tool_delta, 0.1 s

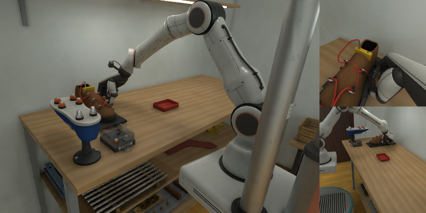R -263 424 1019, -16 94 -31, -73 9 67, 0, tips 25 56 155, 27 75 157, 9 63 97, -14 59 85, -30 58 77. Base. Camera 445, 2 37 93, 100 -4 0

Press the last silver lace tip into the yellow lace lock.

R500503500497494499500t500503499i500497498m500500499r500500500l500500500 B500500500
